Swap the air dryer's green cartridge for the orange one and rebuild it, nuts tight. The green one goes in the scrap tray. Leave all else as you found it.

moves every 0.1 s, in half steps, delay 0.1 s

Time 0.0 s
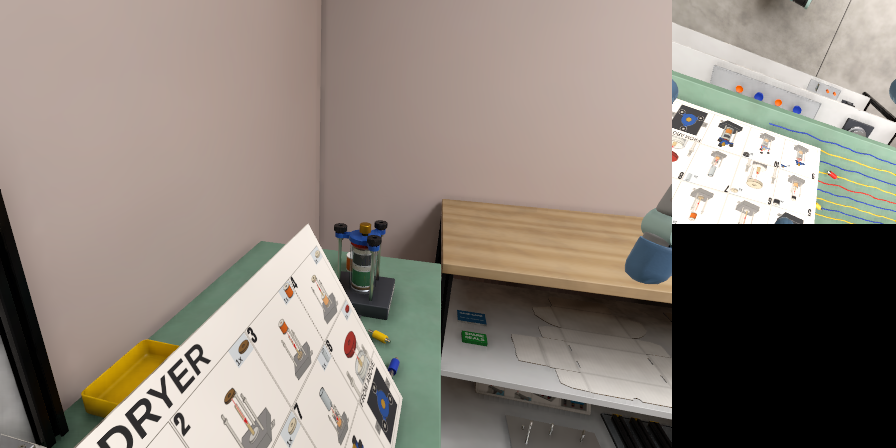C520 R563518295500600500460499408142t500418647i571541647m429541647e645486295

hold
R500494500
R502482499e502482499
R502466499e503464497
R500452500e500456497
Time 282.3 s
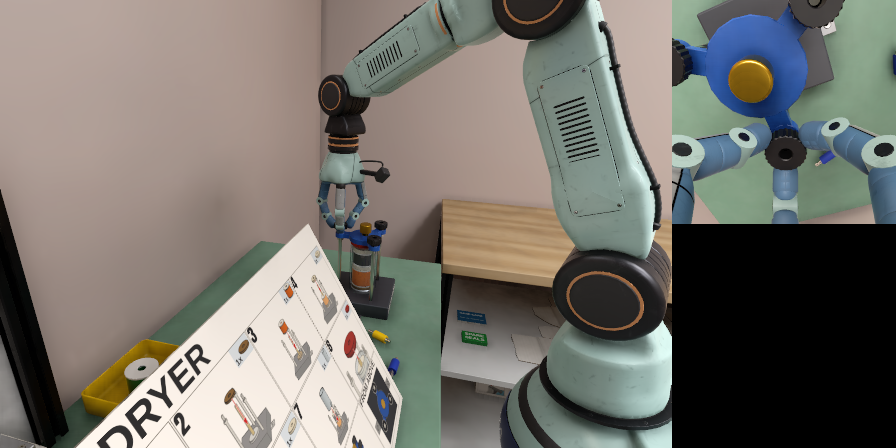C520 R506568437500600500407500464023t500482646i518510646m484511646e565473382

Rt500497500i502502500m497502500
Ri502502500m496501500
Rt500498500m498501500
Rm499500500
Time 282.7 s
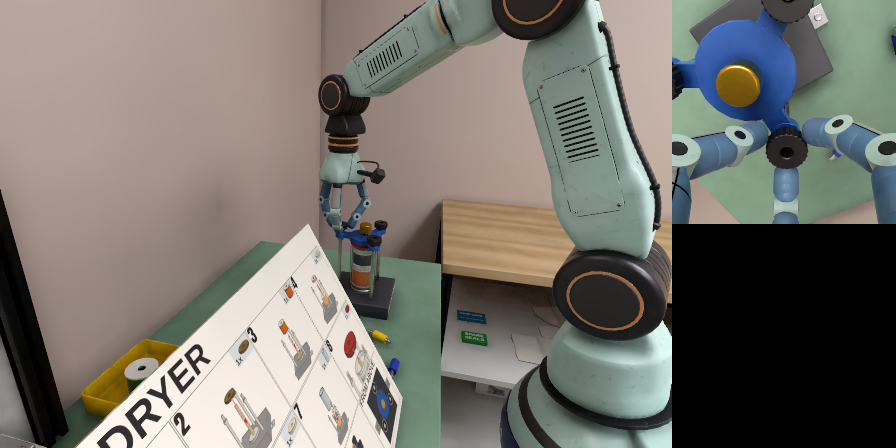C520 R506567437500600499404500472029t500479646i521511647m481512646e565473382

hold
Rt500498500m499500500
R499492498
R498484497i500501500
R499482498m499500500
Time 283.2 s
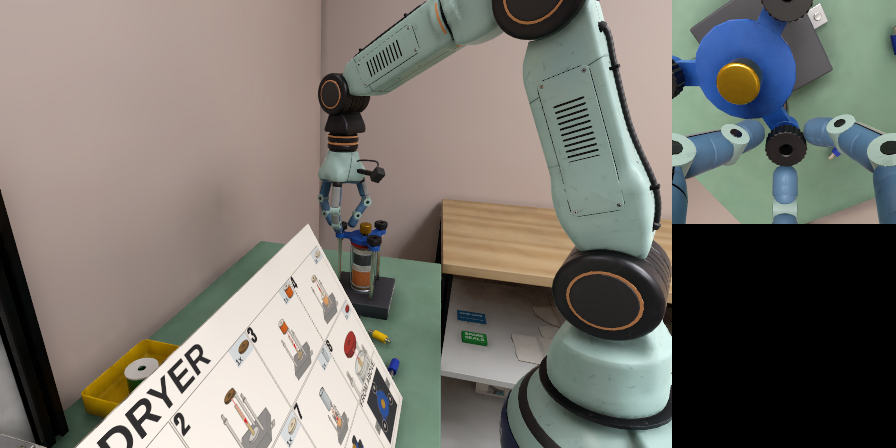C520 R506566437500600500404500472032t500476646i521511647m480513646e565473382

R500484500500494500500t500504500i495498500m503497500
R500492500500460500500
R500498500500422500500t500504501i495497500
R500500500500402500500t500502499i497498498m502499499
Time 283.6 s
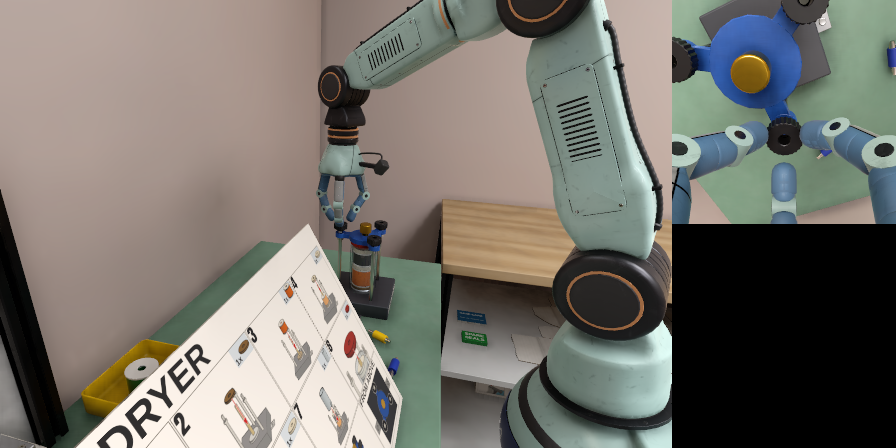C520 R506564437500600500412500453025t500480646i517510647m482510646e566473382

R500500500500400500500t500510496i487492493m513493494
R500500500500400500500t500504499i495497498m504498499
R500500500500400500500t500509497i489494495m511494495
R500500500500402500500t500496503i507504504m495503504
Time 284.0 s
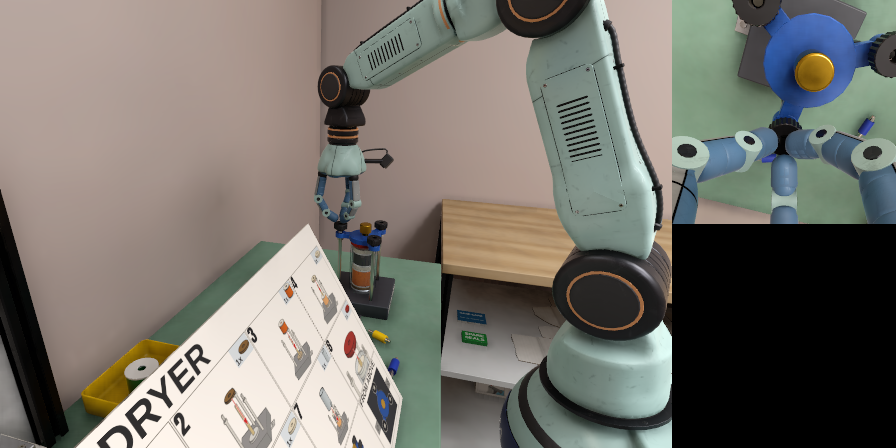C520 R506564437500600500468500405009t500486644i509505643m489506644e566473381

R500500500500402500500t500495502m494503503
R500500500500400500500i508505504
R500502500500408500500
R500506500500442500500
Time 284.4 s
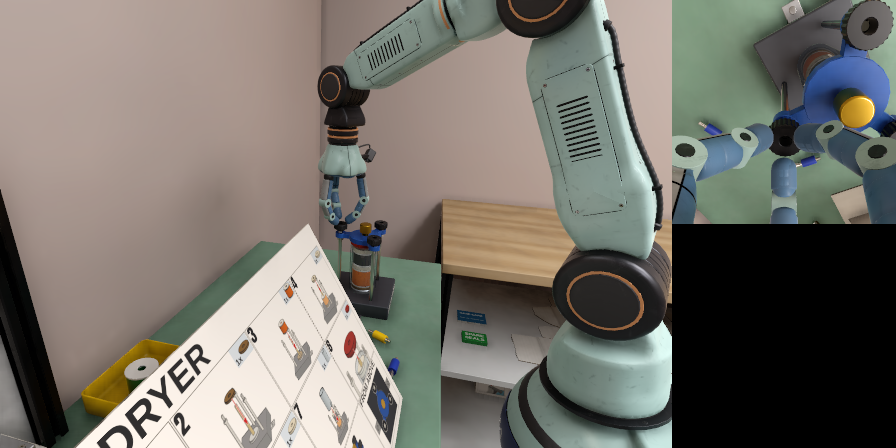C520 R506564437500600500540500408019t500483646i515509646m485509646e566473381

R500512500500486500500
R500510500500546500500
R500506500500596500500
R500506500500616500500m500500501
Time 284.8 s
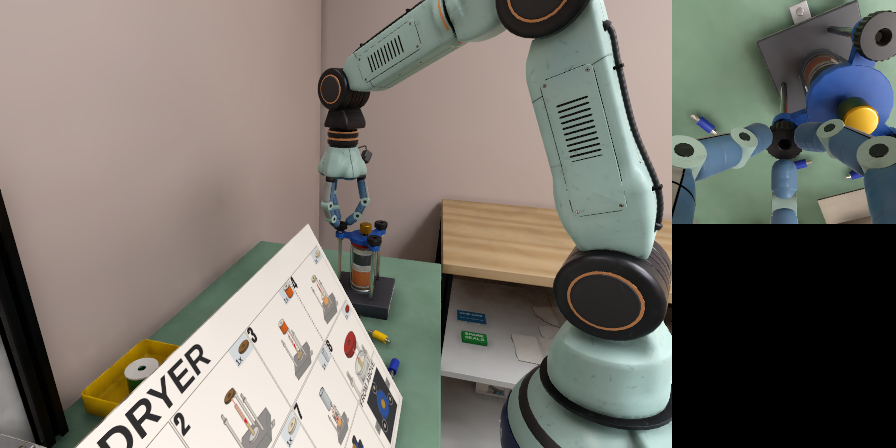C520 R506565437500600500533500406019t500482646i515508646m485509646e566473382

R500506500500620500500
R498506501500622500500
R498508501500624500500i500502501
R500508500500622500500i500503501m499500501
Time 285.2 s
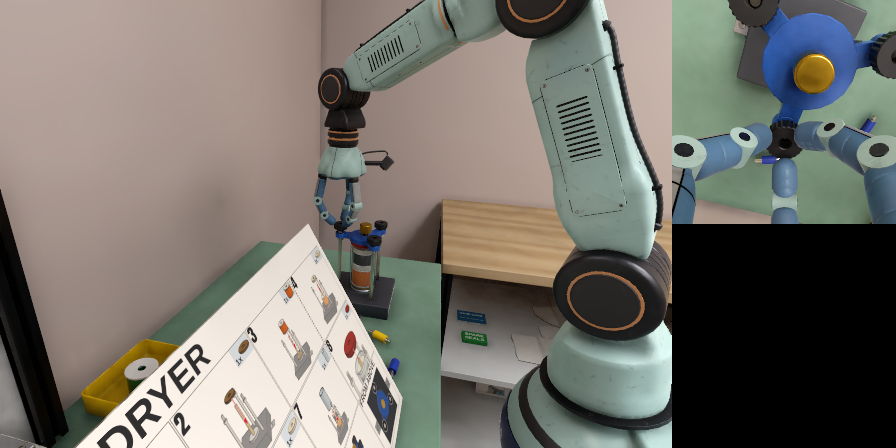C520 R506565437500600500438500421019t500482646i516507646m485509646e566473382

R500506500500620500500
R498506501500620500500
R498506501500620500500t500500501m498500501
R498506501500622500500i500504502
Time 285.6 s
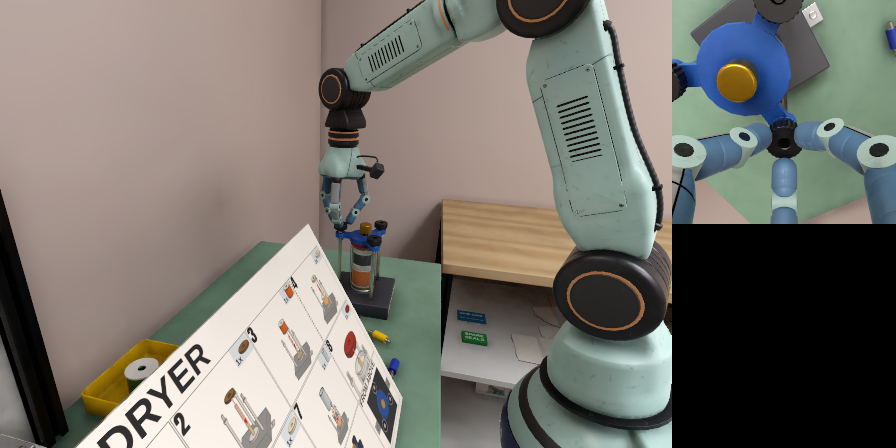C520 R506565437499600500400499499019t500482647i516508646m485509646e566473382

R498506501500622500500
R500508500500622500500
R500506500499620498500
R498506501500620500500t500501499
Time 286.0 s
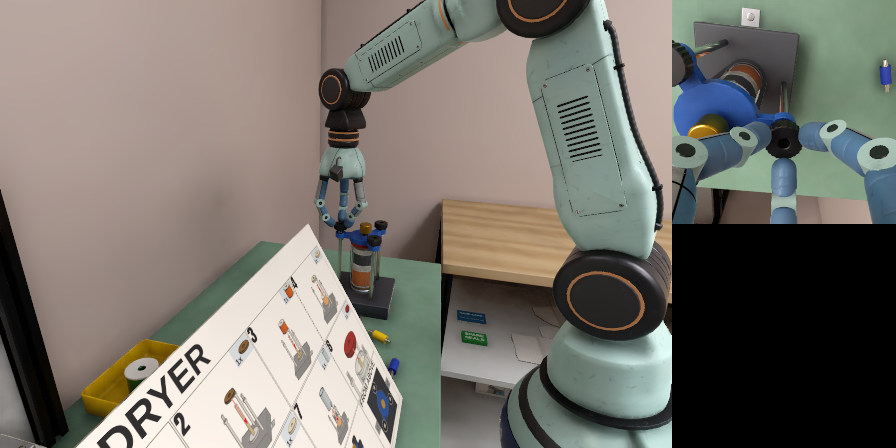C520 R506565437500600500429500570021t500481647i516511648m485509646e566473382

R498506501500620500500i499500499
R500506500500622500500
R498506501500620500500i499499499m498500501
R498506501500622500500
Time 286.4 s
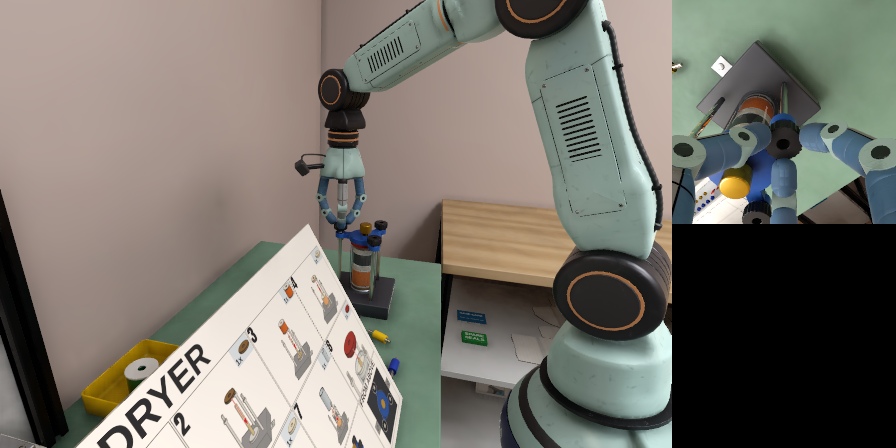C520 R506565437500600500508500600022t500481647i516511647m485509647e566473382

R498506501500624500500i499498499
R498504501502622499500t500502500m498500501
R498504501502620499500i499497499
R500506500501622502500
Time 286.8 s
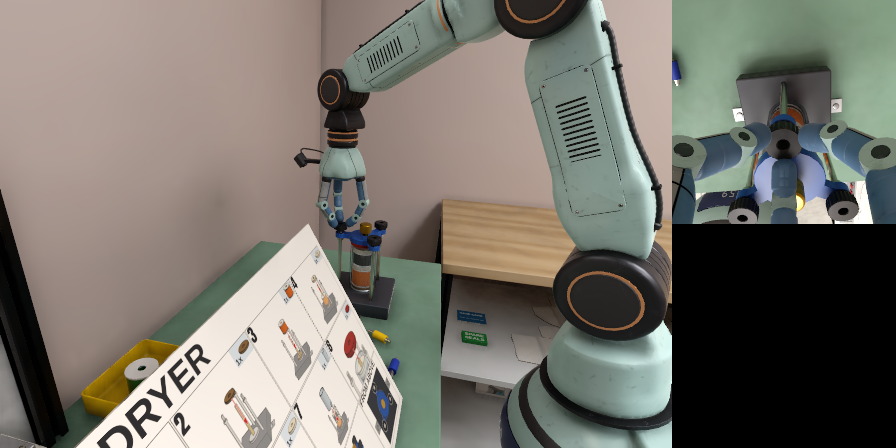C520 R506565437500600500583500555021t500482647i516510647m484509647e566473382

R500506500501622502500
R500504500500622500500i498498499
R498506501500614500500t500501499i498498499
R498504501502572499500
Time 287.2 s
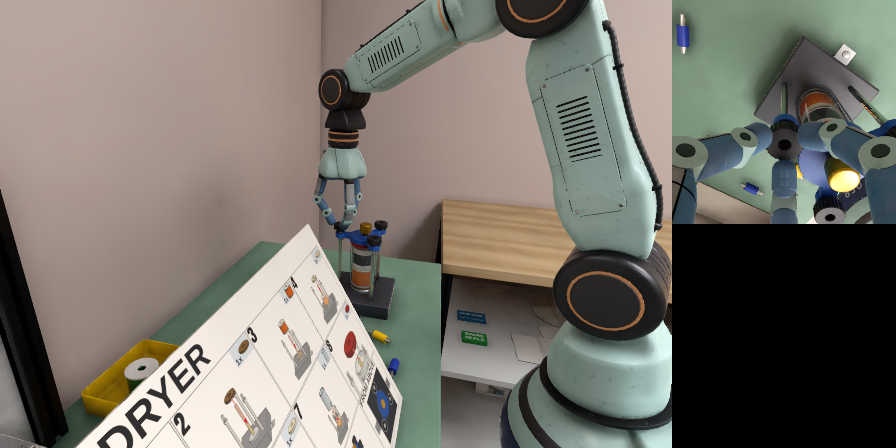C520 R506565437499600500596501471022t500482647i516510647m483510647e566473382

R500504500500528500500m501498500
Ri497498499
Rm502498499
R500502500t500498500i499500499m500499499
R500498500
R500492500499494498500t500498500i500500499m499499499
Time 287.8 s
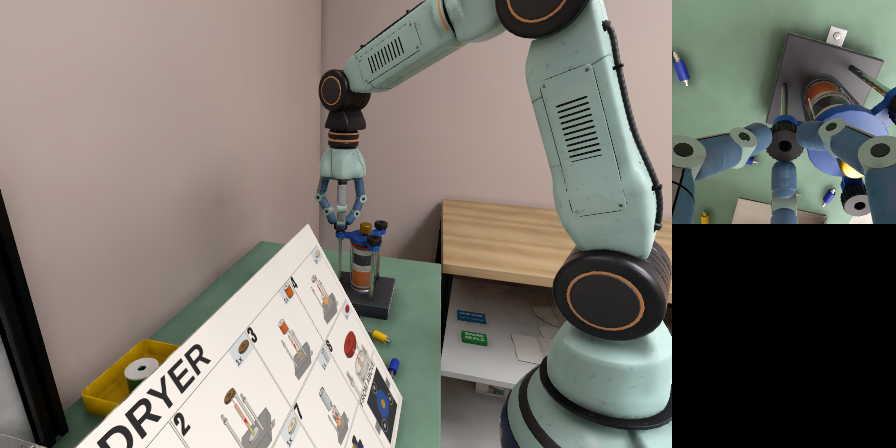C520 R506565437499600500587501451023t500482646i517509647m482510648e566473382

R500492500500452500500i500501499
R500498500500406500500i501501500m500500499
R500500500500386500500i501501501m500501500
R498500501500382500500i501501501
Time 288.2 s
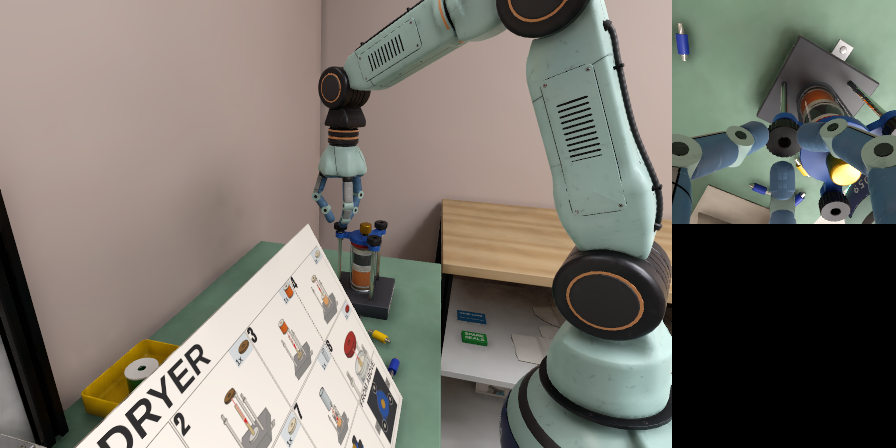C520 R506564437500600500600500495024t500480646i517510646m482509646e566473382

R500500500500382500500
R500500500500380500500
R500500500500380500500
R500500500498380501500
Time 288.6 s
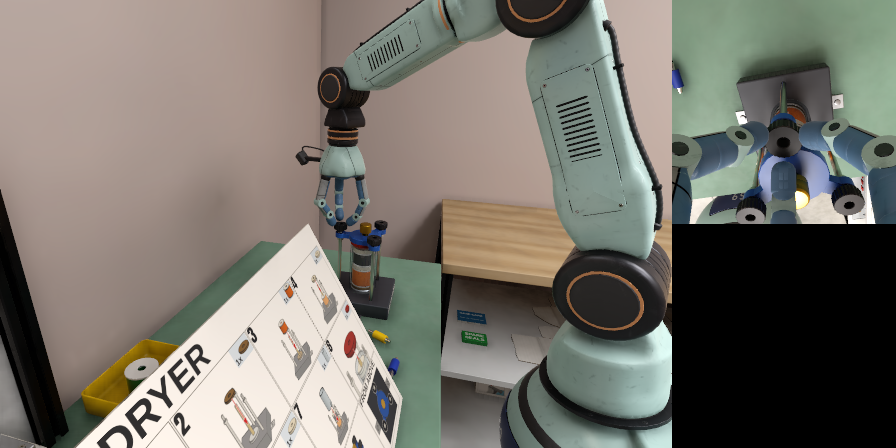C520 R506564437500600500566500576025t500480646i517510646m482510647e566473381

R500500500498384501500
R500500500500382500500
R500500500500382500500
R500500500500382500500
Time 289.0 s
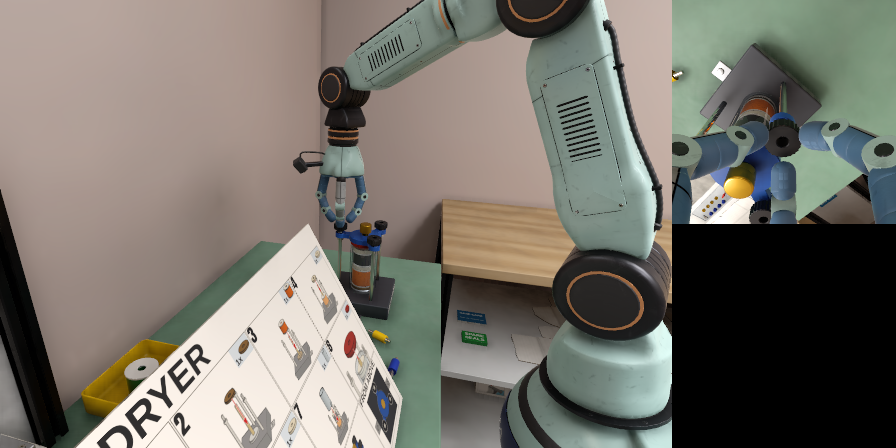C520 R506564437500600500493500600025t500480646i517510646m482510647e566473381

R500500500500382500500
R500500500500382500500
R500500500499382498500
R500500500499384498500
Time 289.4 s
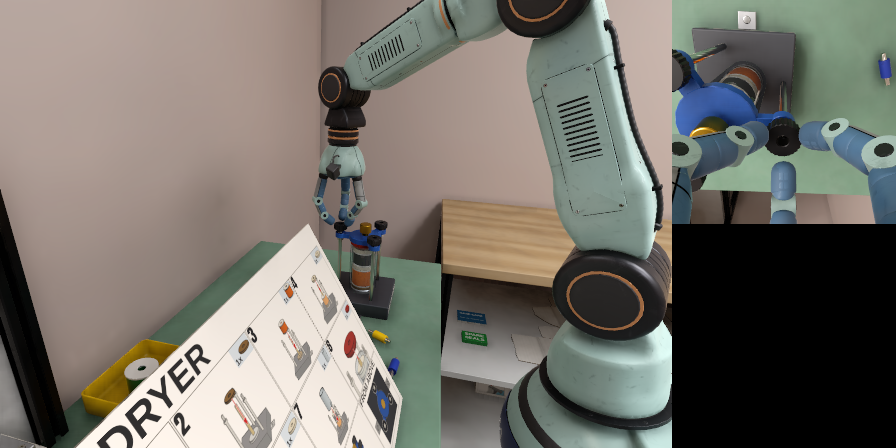C520 R506564437499600500412500548025t500480646i517510646m482510647e566473382

R500502500500382500500t500506497i492495496m509495496
R500500500500380500500t500502500i498499500m502499500
R500500500500382500500t500508497i490494495m511494495
R500500500500382500500t500515493i481489488m519489488
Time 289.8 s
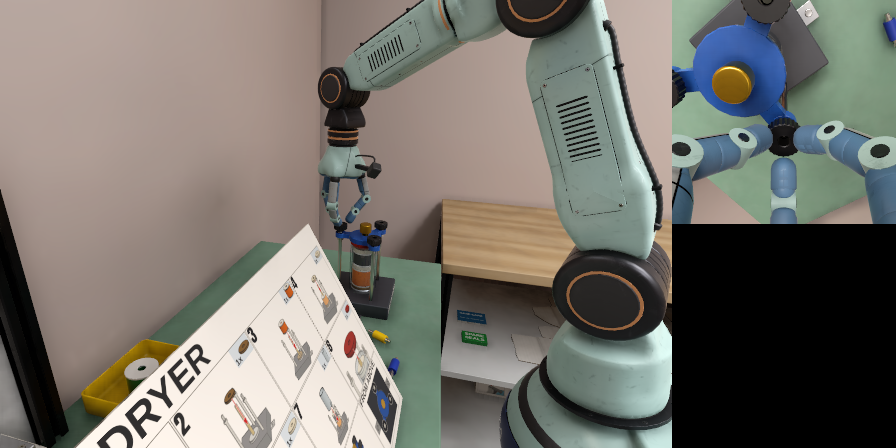C520 R506564437500600500404500472016t500483645i513508645m487507645e566473382

R500500500500380500500t500502500i497498499m503498499
R500500500500382500500t500492504i509505505m491506505
R500500500500382500500t500492504
R500500500500382500500
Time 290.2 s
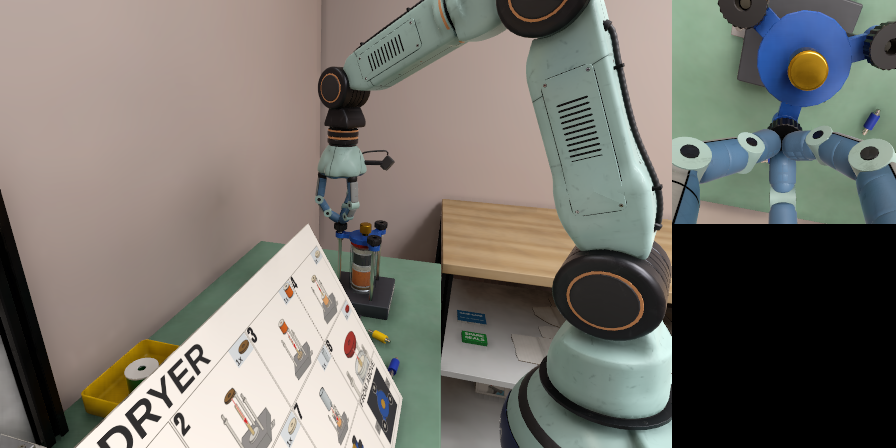C520 R506564437500600500472500404011t500485645i511506644m489506644e566473381

R500500500500382500500i503502502
R500502500500390500500
R500506500500432500500
R500510500500482500500
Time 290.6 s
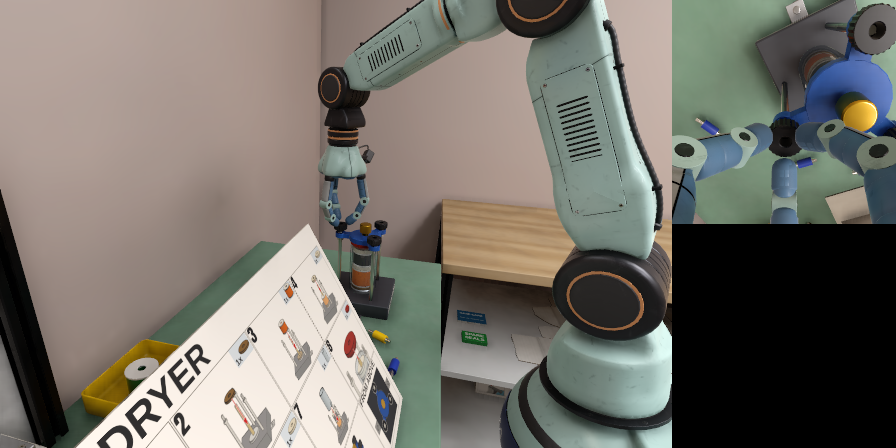C520 R506564437500600500545500411020t500482646i516509647m485509646e566473382

R500508500500546500500
R500506500500596500500m499500501
R500506500500616500500
R500506500500622500500
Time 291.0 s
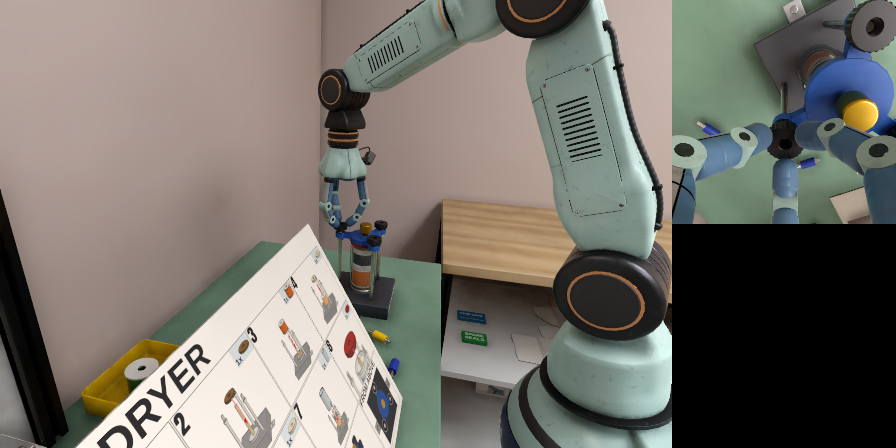C520 R506565437500600500523500403020t500482646i516508647m485510646e566473382

R500506500500622500500i499502500
R500506500500622500500m498499501
R498506501500622500500
R498506501500622500500
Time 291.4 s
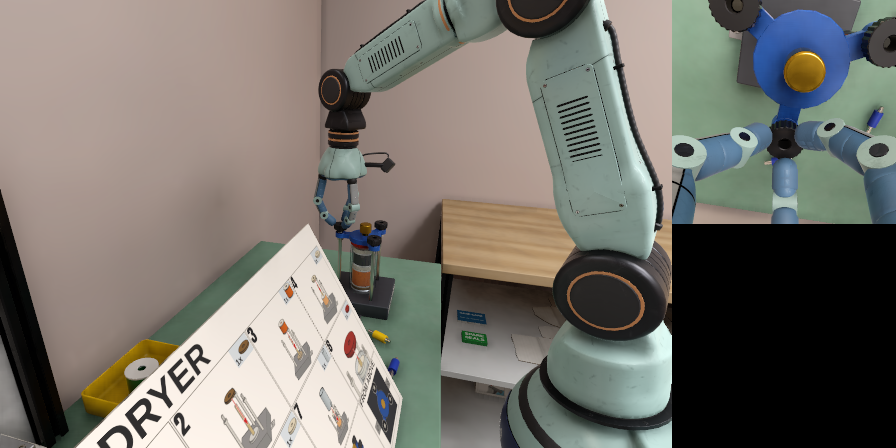C520 R506565437499600500430500429020t500482646i516508646m485509646e566473382

R500506500499620498500m498500501
R500506500499620498500i499503500m498500501
R498506501500622500500m498500501
R498506501500622500500
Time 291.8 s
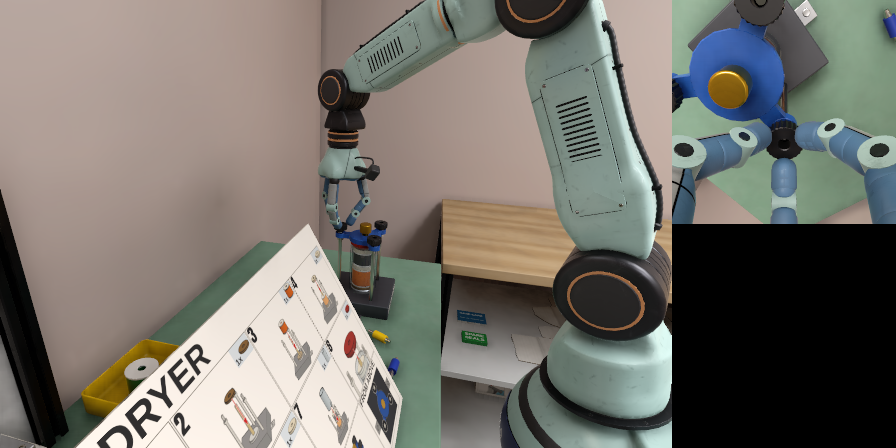C520 R506565437500600500400500498020t500482647i516508646m485509646e566473382

R500506500500620500500i499503501m498500501
R500506500500622500500t500501500i499502501
R498504501500622500500
R498506501500624500500m498501501
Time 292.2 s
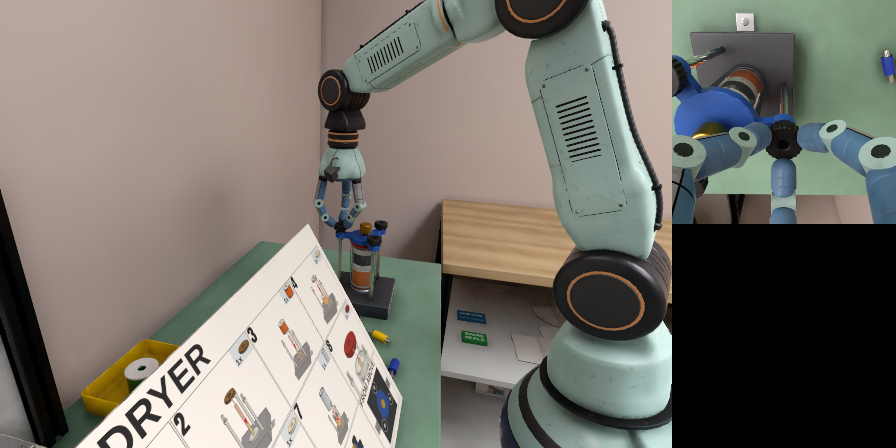C520 R506565437500600500436500577021t500482647i516510647m484509646e566473382

R500506500500622500500i499500500
R500504500500622500500
R498506501500622500500i499499500
R498506501500622500500
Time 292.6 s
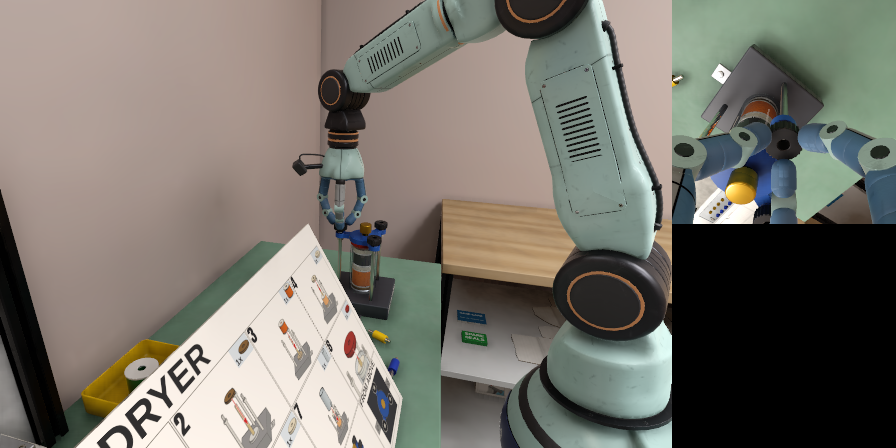C520 R506565437500600500531501595021t500482647i515511647m484509647e566473382

R500504500502620499500t500501500
R500504500502622499500i499498500
R500506500500622500500
R501506502500622500500i499498499
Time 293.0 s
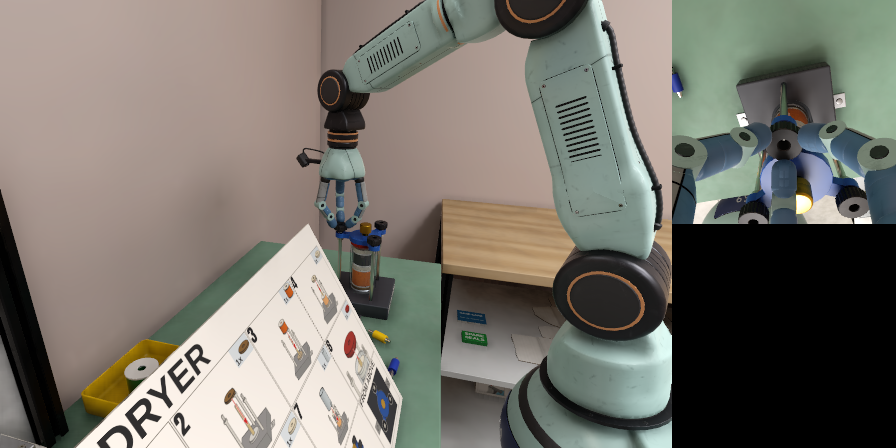C520 R506565437500600500593500536021t500482647i516510647m484510647e566473382

R500506500500622500500i499498499m500499501
R498504501500612500500i499498499
R498504501500572500500
Ri499497499m500499500
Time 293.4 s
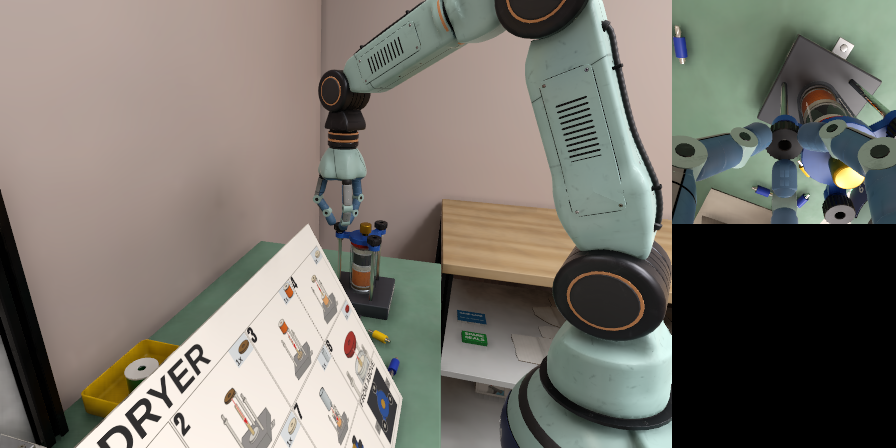C520 R506565437499600499590500456021t500482647i516510647m484510647e566473382

hold
Rm500498500
Rt500498500i500499499m498499500
R500500500i501499499m497499500
R500494500500494500500t500497500m497499499
R498494501500454500500
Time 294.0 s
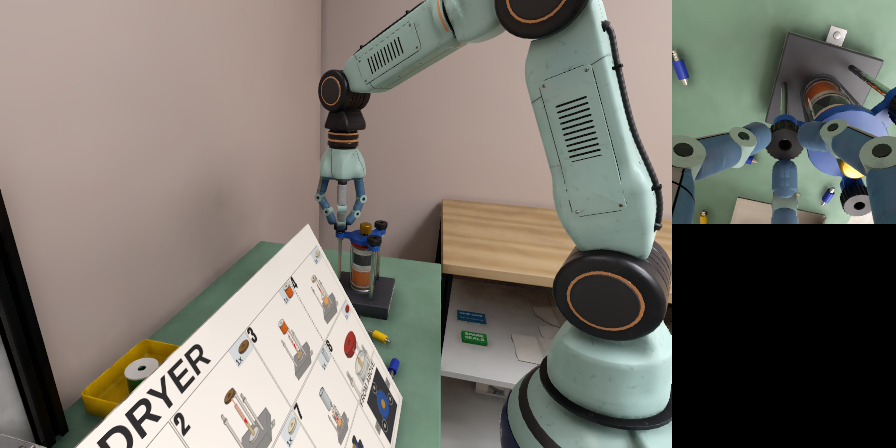C520 R506565437500600499588500452023t500480647i517509646m482510647e566473382

R500498500500408500500t500499500i501501501m500501500
R500500500500388500500
R500500500500382500500m501501500
R500500500500382500500i500501500
